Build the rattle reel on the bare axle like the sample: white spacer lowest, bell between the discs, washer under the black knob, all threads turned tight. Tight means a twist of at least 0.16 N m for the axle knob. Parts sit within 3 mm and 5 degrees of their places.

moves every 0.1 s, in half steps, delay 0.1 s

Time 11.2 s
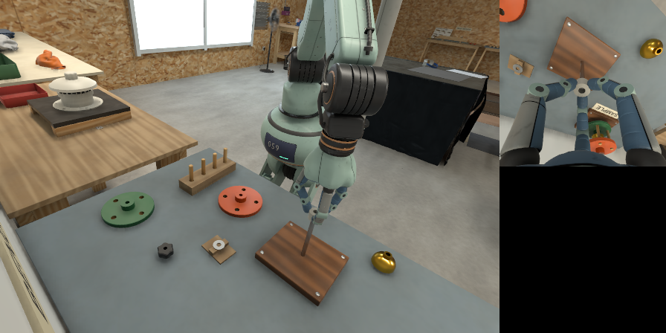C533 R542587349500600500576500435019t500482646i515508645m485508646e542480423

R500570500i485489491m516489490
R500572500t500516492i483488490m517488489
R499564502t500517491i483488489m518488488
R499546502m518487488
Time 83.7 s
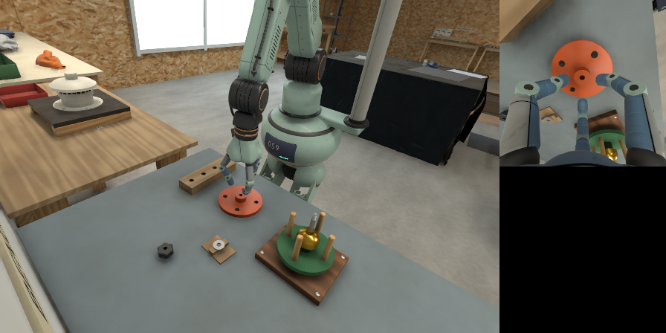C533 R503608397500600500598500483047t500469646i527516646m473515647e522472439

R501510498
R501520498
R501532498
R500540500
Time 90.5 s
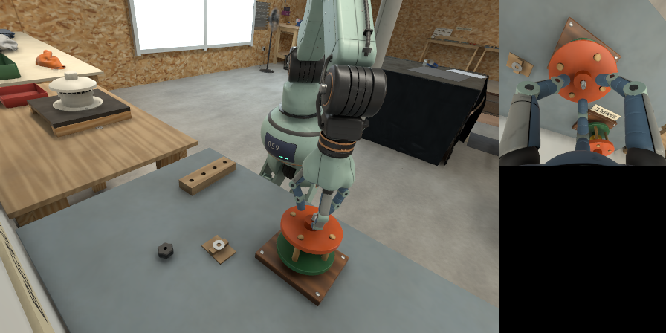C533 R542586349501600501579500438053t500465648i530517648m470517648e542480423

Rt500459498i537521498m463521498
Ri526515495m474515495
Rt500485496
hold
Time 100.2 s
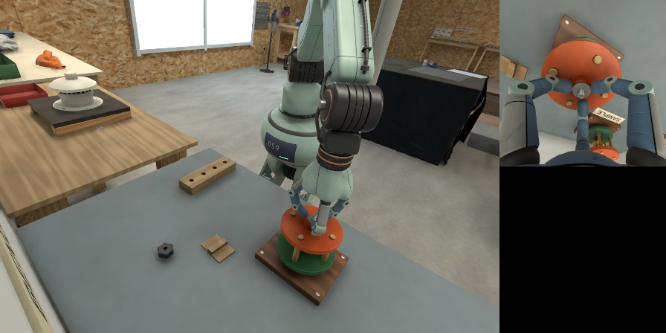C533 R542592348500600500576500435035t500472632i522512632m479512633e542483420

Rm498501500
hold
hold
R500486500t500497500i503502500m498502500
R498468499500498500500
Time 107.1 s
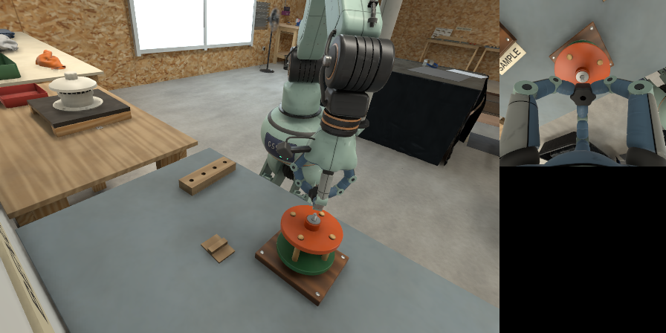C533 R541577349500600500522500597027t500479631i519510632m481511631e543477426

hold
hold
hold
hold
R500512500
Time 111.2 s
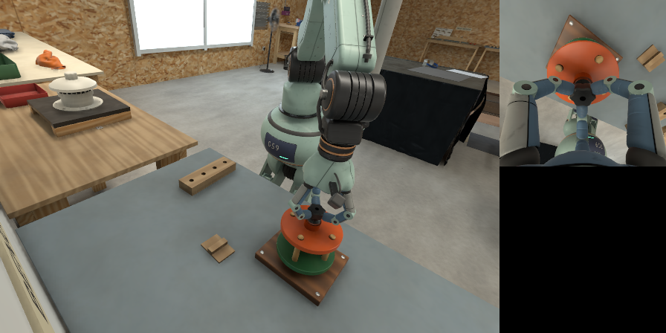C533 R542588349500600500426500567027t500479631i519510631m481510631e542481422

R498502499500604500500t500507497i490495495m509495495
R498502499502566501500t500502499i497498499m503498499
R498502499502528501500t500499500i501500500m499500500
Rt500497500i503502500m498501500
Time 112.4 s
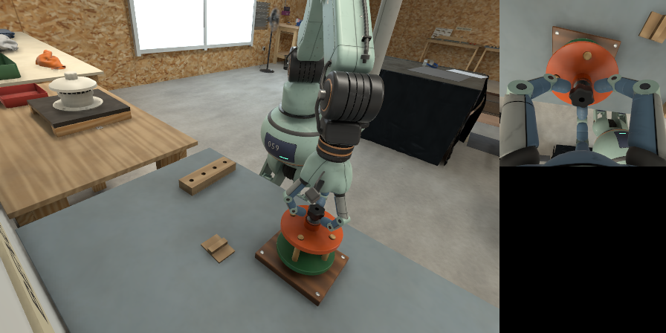C533 R542589349500600500441500581039t500473632i524513632m476513632e542481422

R502500501500396500500
R500500500498396499500
R498500499499394497500
R498500499501392498500
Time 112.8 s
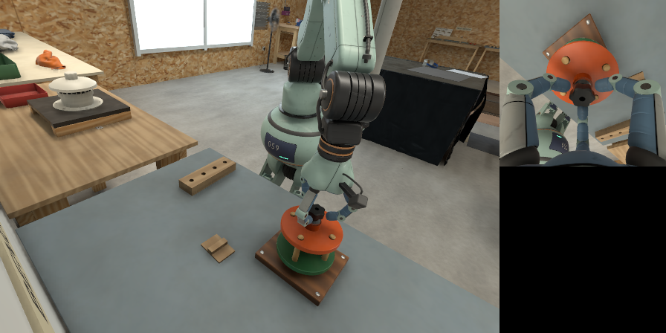C533 R542589349500600500401500513041t500472632i525514633m475514632e542481423

R500500500500396500500
R502500501500394500500
R500500500500396500500
R500500500500396500500
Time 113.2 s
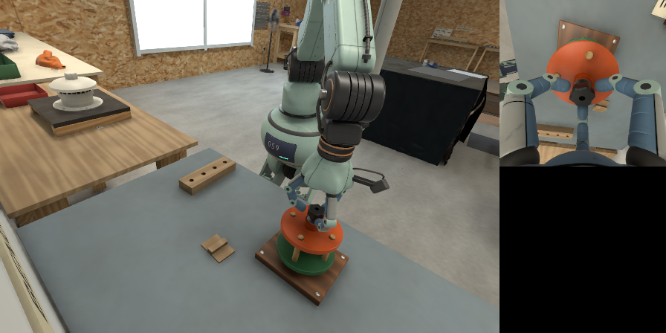C533 R542589349500600500428500431041t500472632i525514633m475514632e542481422

R500500500499394497500
R500500500499396497500
R500500500500396500500
R500500500500394500500
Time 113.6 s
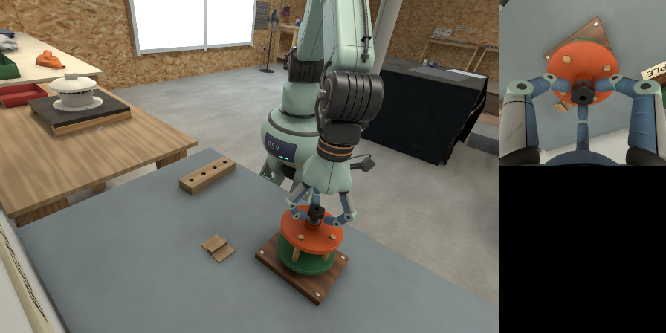C533 R542588349500600500500500400041t500472632i525514633m475514632e542481422

R500500500500392500500
R500500500500392500500
R500500500500394500500
R500500500500394500500
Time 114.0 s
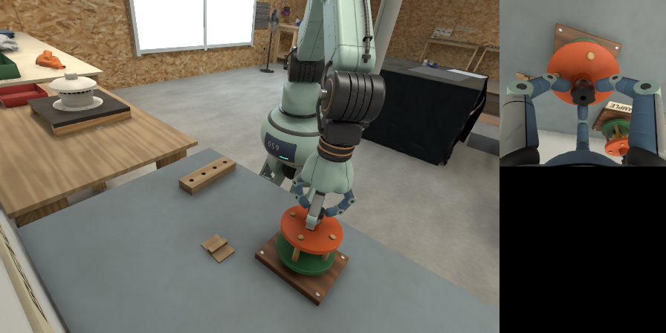C533 R542588349500600500572500431041t500472632i525514633m475514632e542481422

R500500500498394499500
R500500500499396497500
R500500500500394500500
R500500500500394500500t500506500i495497500m504498500
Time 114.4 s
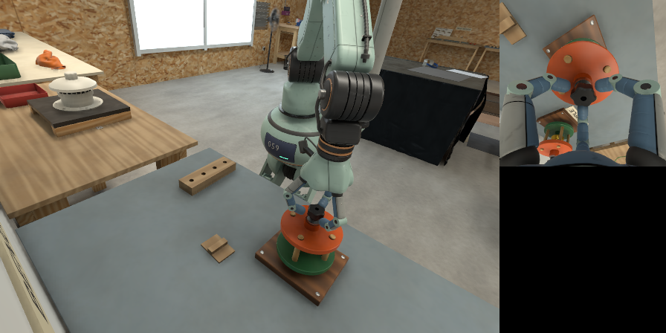C533 R542588349500600500600500494041t500472632i525514633m475514632e542481423

R500500500500394500500
R500500500500400500500m504498500
R500500500500440500500t500498500i499500499m500499500
Rt500503497i493496495m507496496
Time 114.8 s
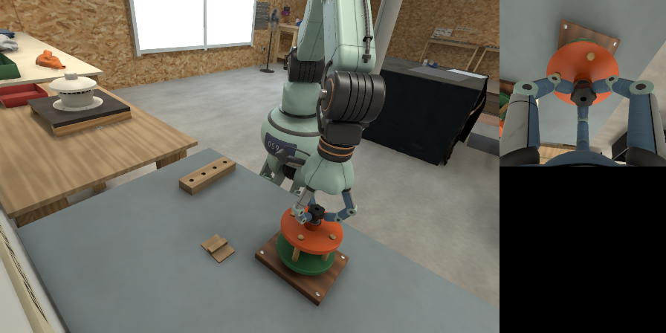C533 R542588349500600500577500563031t500477632i520512633m479512632e542481422

R500500500500498500500t500511493i483490487m517490488
Rt500518488i475486479m524486480
R498498499500508500500t500517489i476486479m524487479
R498498499500544500500t500515491i478487482m522488483
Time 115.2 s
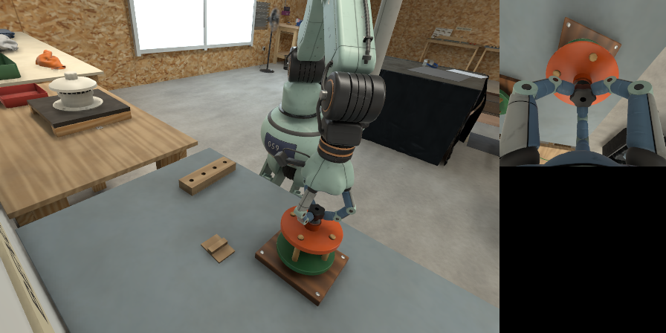C533 R542589349500600500576500565026t500479630i518510631m481510631e542481422

R500498500500584500500t500513492i480488485m520489485
R500498500500600500500t500510494i482490487m517490488
R498498499500604500500t500508495i485492490m514492490
R498498499500606500500t500507496i487493491m512493492
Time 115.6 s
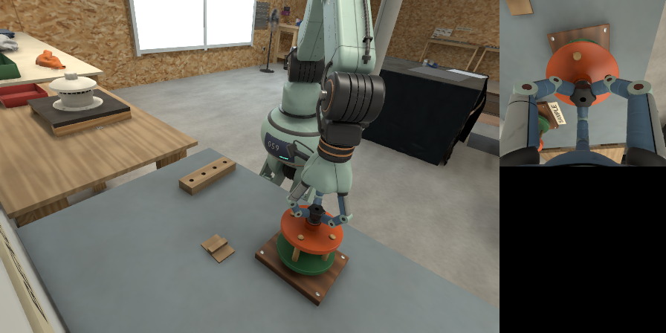C533 R542589349500600500600500500026t500479630i518510631m482510631e542481422

R498498499500606500500t500506497i488494493m511494493
R498498499500604500500t500505497m510494494
R498498499500606500500i488495493
R498498499500608500500m509494494
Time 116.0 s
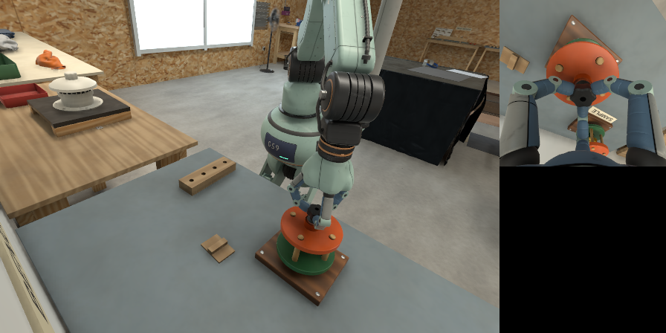C533 R542589349500600500570500428027t500479631i519510631m481510631e542481423

R498498499502606501500i489495493m509495494
R498498499502604501500
R498498499500606500500
R498498499500606500500
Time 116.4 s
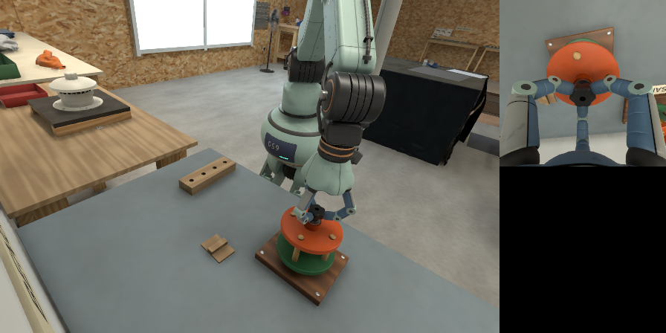C533 R542589349500600500507500400027t500478631i519510631m481510631e542481422

R498498499500606500500
R498498499500606500500
R498498499500606500500
R498498499502608501500t500507496i488496493m510495494
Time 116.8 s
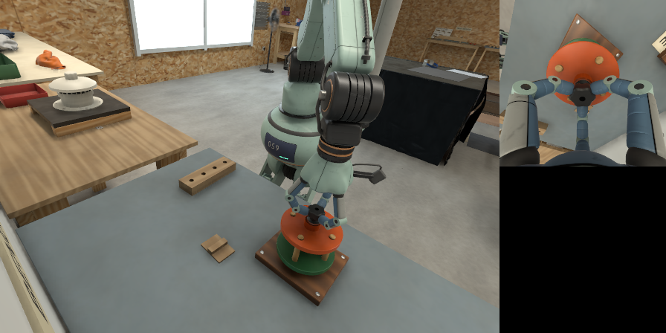C533 R542589349500600500426500433027t500478631i519509631m481510631e542481422

R498498499502604501500
R498498499499602502500
R498498499499606502500
R498498499500604500500
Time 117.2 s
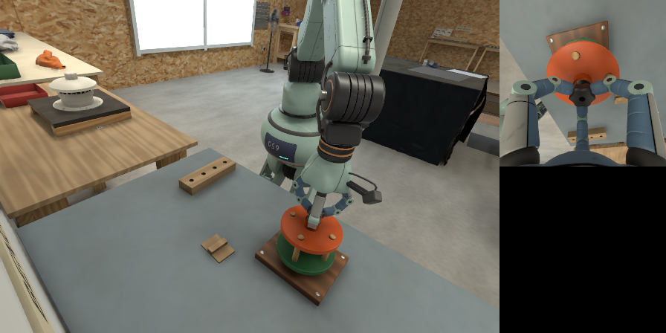C533 R542589349500600500400500506027t500478631i518510631m481510631e542481422

R498498499500606500500
R498498499500606500500
R500498500500606500500
R500498500502606501500
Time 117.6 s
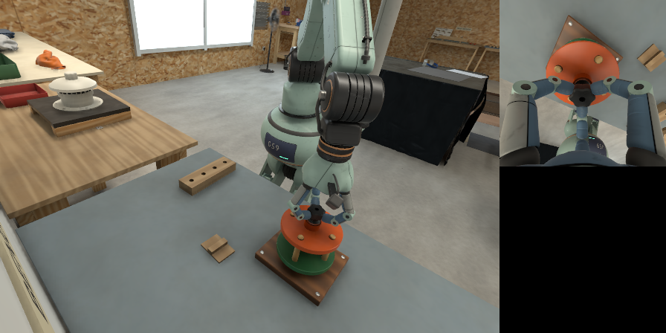C533 R542589349500600500428500569027t500478631i518510631m481510631e542481422

R498498499502598501500t500505497i491496495m509496495
R498498499500564500500t500502499i497499498m503498498
R500498500500526500500t500499500i501500500m499500500
Rt500496500i503501500m498501500
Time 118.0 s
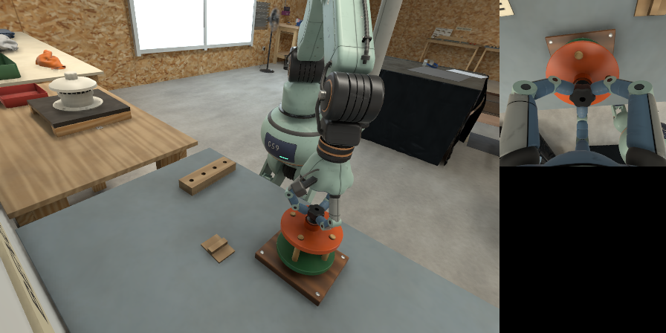C533 R542589349500600500478500598028t500478631i518511631m480510631e542481422

Rt500495500i504502500m497502500
hold
hold
R500500500500456500500i502501500m499501500
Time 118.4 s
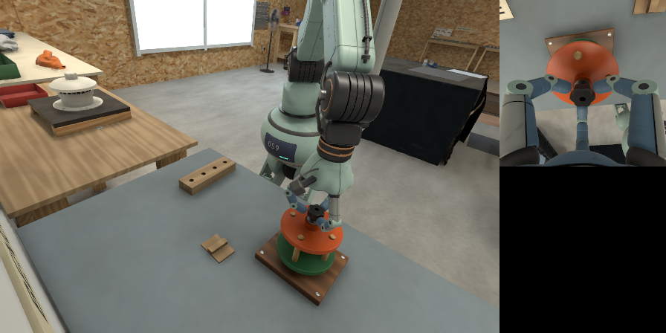C533 R542589349500600500479500598037t500473631i522512631m477512632e542481422

R500500500500410500500t500499502i502501501m499501501
R500502500500396500500m499501501
R500502500498396499500t500499501i501501501m499501501
R500500500499396497500
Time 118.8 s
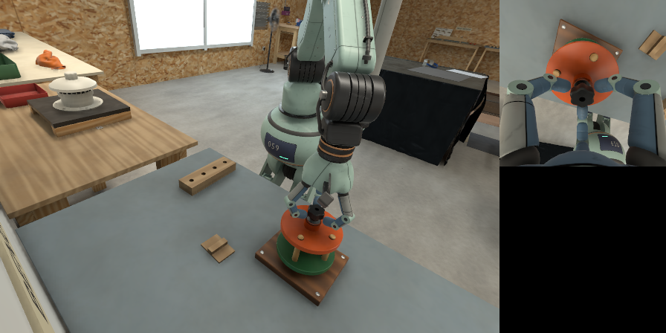C533 R542589349500600500425500566039t500472632i524513632m476513632e542481422

R500498500500396500500
R500500500500396500500
R500500500500394500500
R498500499501394498500
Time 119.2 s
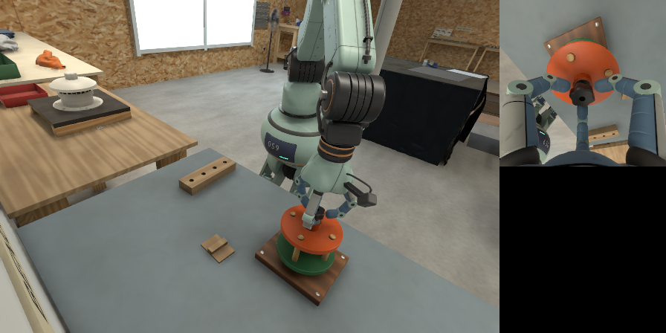C533 R542589349499600500401500483040t500472632i524514632m476514633e542481422

R500500500501394498500
R500500500498394499500
R500500500498394499500
R500500500500394500500
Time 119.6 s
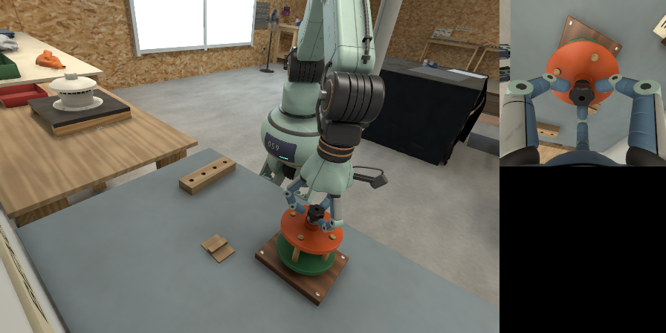C533 R542589349500600500436500423040t500472632i524514632m476514633e542481422

R500500500500394500500
R500500500500392500500
R500500500500396500500
R500500500501394498500
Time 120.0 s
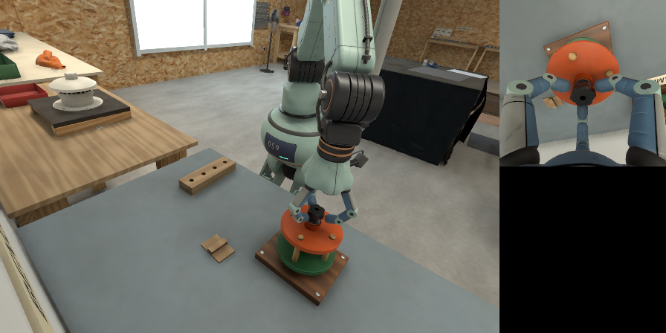C533 R542589349500600500511500401040t500472632i524514632m476514633e542481422

R500500500501394498500
R500500500500396500500
R500500500498396499500
R500500500498394499500
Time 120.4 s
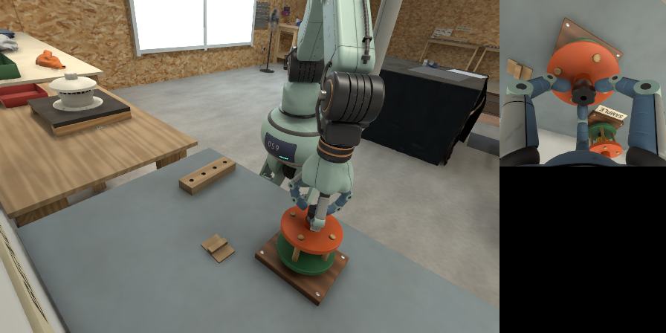C533 R542589349500600500580500439040t500472632i524514632m476514633e542481422

R500500500500394500500
R500500500500396500500
R500500500500394500500t500506500i496498500m505498500
R500500500500396500500
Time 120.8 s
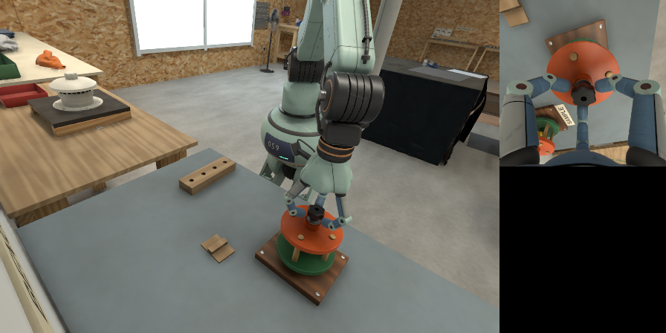C533 R542589349500600500597500525039t500473632i524514632m476513633e542481422

R500500500500402500500i496498500
R500500500500440500500t500498500i499500500m501500499
R500500500500476500500t500503498i493496496m507496495
Rt500511493i484490488m517490487
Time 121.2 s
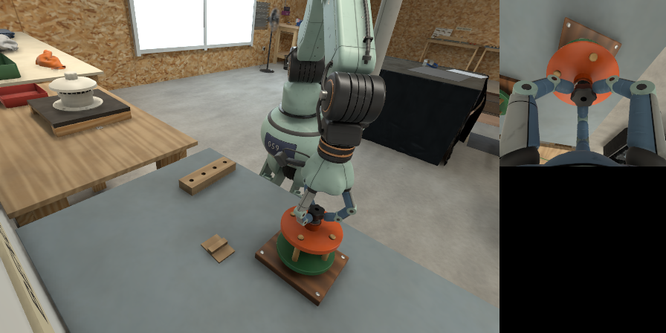C533 R542589349500600500575500566032t500476632i521512632m479512633e542481422

Rt500519488i476485479m525486479
R498498499498508499500t500515490i477487481m523487481
R498496499500546500500t500512492i481489485m520489485
R498496499500586500500t500511494i482490487m518490487
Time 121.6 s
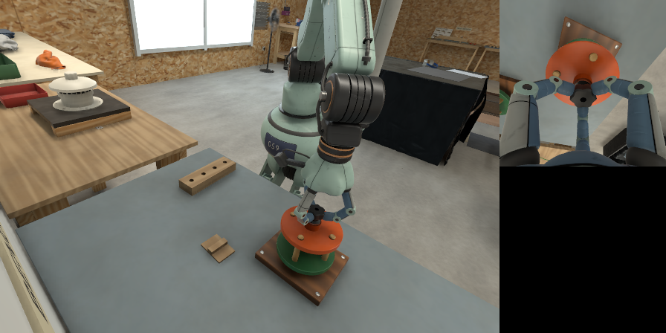C533 R542589349500600500583500556025t500480630i518510630m482510630e542481422

R498496499500602500500t500509495i484491489m516491489
R498496499500606500500t500508495i485492490m515491490
R498498499500608500500t500507496i487493492m513492492
R498498499500608500500t500506497i488494493m511493493
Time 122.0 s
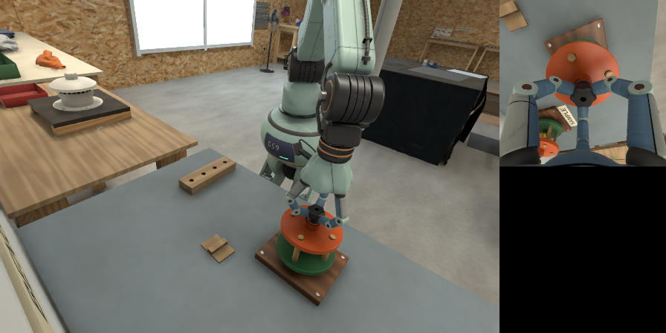C533 R542589349500600500598500482026t500479630i519510631m482510631e542481422

R498498499500610500500t500505497i489495493m510494493
R498498499500608500500i490496494m510494494
R498498499500608500500t500504497m509495494
R498498499502606501500
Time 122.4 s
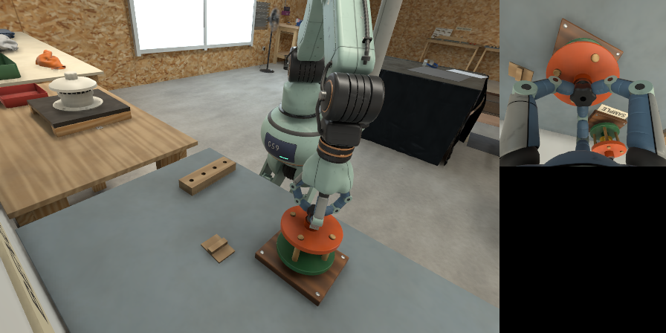C533 R542589349500600500554500416027t500479631i519510631m482510631e542481422

R498498499502606501500t500505497
R498498499500608500500t500506497i488496493m510494494
R500498500500606500500i488496493m511494493
R500498500500606500500t500507496
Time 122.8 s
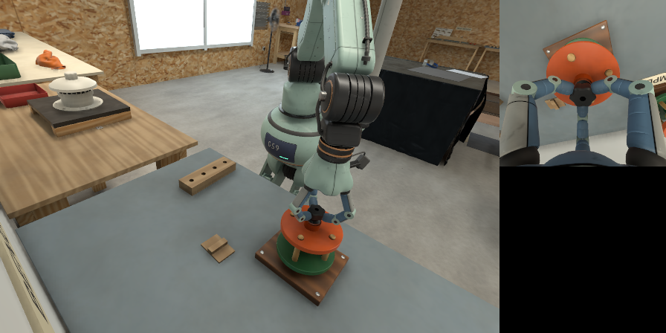C533 R542589349500600500487500401027t500478631i519510631m482510631e542481422

R498498499500608500500
R498498499500608500500
R498498499499604502500
R498498499501606503500
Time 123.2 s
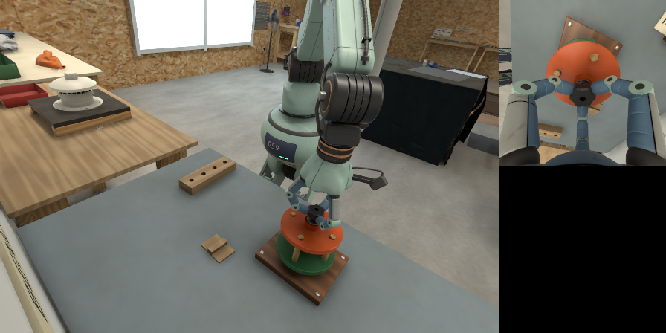C533 R542589349500600500414500449027t500478631i519510631m482510631e542481422

R498498499500606500500
R498498499500606500500i488496493
R498498499500606500500
R499498497500606500500
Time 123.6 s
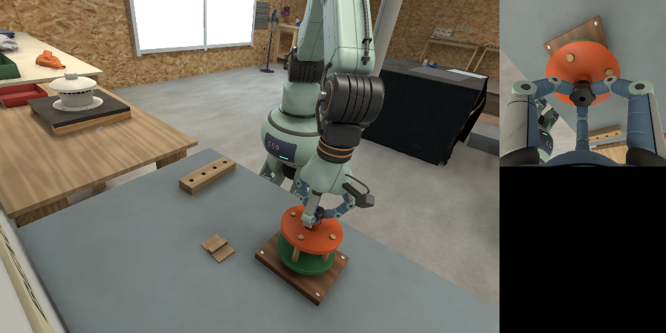C533 R542589349500600500403500526027t500478631i519510631m482510631e542481422

R498498499500608500500i488496493m512494492
R498498499502606501500
R498498499502604501500
R498498499499598502500t500505497i491497495m509496494
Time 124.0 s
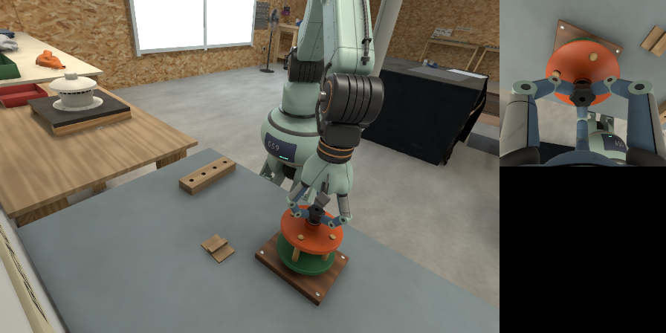C533 R542589349500600500453500588027t500478631i518511631m481510631e542481422

R498498499499562502500t500502499i497498498m504498498
R498498499500528500500t500499500i501500500m499500500
Rt500497500i503501500m498501500
Rt500495500i504502500m497502500
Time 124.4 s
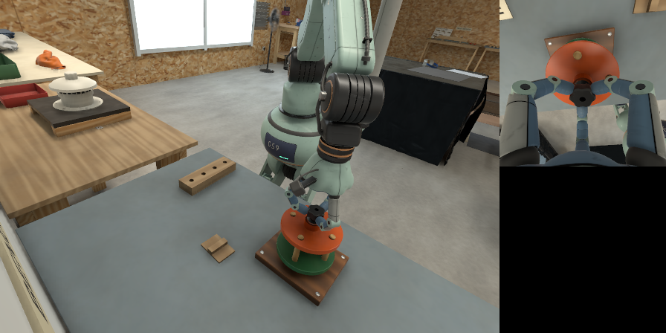C533 R542589349500600500481500598030t500477631i520511631m479511632e542481422

hold
hold
R500500500500454500500m499501500
R500500500500410500500t500499501i501501501
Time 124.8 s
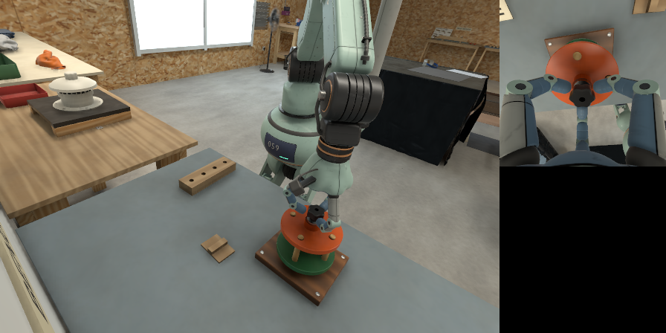C533 R542589349500600500466500594037t500473631i523513631m477512632e542481422

R500500500500398500500i501501501m498502501
R500500500500396500500t500499501
R500500500501394498500
R500500500501394498500t500500501
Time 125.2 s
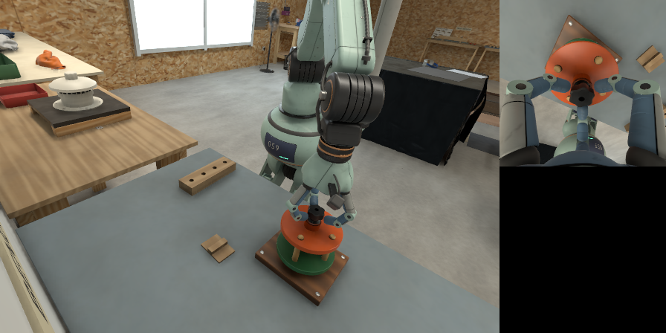C533 R542589349500600500414500552040t500472632i524513632m476514632e542481422

R500500500498392499500i501501500
R500500500498394499500
R500500500500396500500
R500500500500394500500i500500501
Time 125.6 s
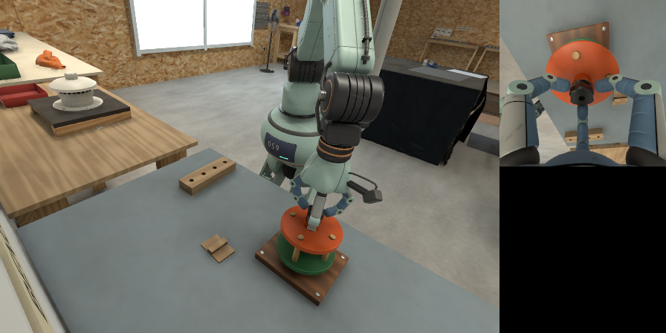C533 R542589349500600500404500473040t500472633i524514632m475514632e542481422

R500500500501396498500
R500500500501396498500
R500500500500394500500
R500500500500394500500
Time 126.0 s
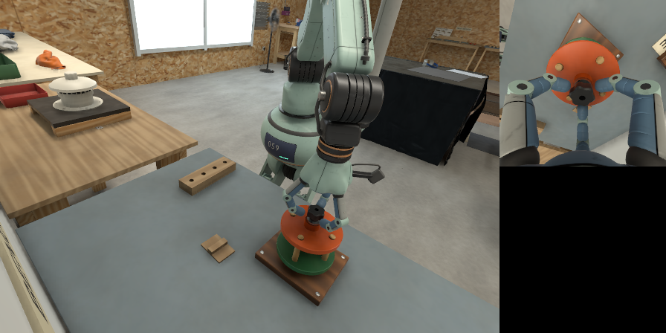C533 R542589349500600500461500408040t500472633i524514633m475514632e542481422

R500500500500392500500
R500500500499394497500
R500500500499396497500
R500500500500396500500
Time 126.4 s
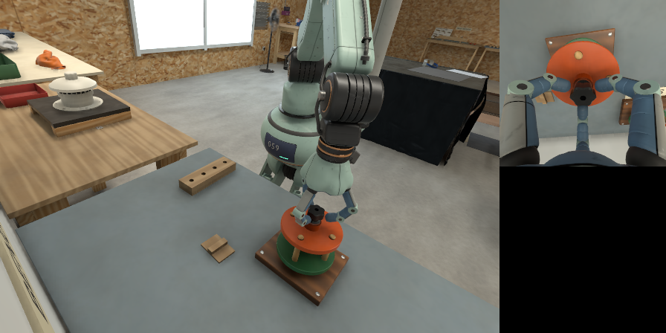C533 R542589349501600500539500408040t500472633i524514633m475514632e542481422

R500500500500394500500
R500500500500394500500
R500500500500394500500
R500500500498394499500
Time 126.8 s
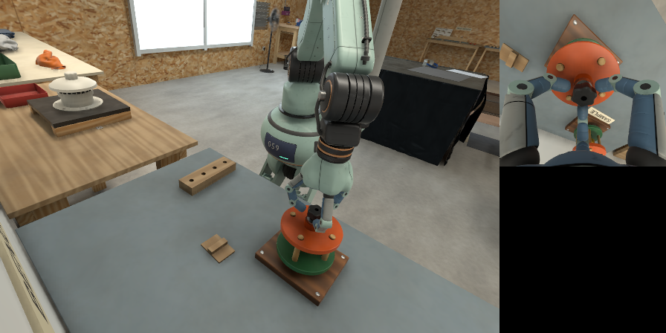C533 R542589349500600500590500456040t500472633i524514633m475514632e542481422

R500500500498396499500
R500500500500392500500t500505500i495497500m504498500
R500500500500394500500
R500500500500402500500t500505500m504498500
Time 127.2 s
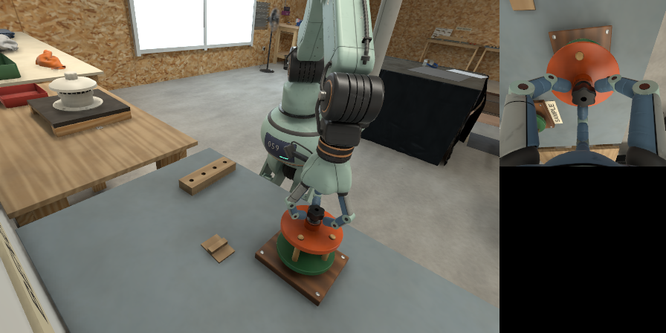C533 R542589349500600500590500544034t500475633i521512633m478513633e542481422

R500500500500440500500t500501500i499499499m502499500
Rt500503497i493496495m507496496
Rt500510493i483490488m516491489
Rt500517488i476486479m524486480
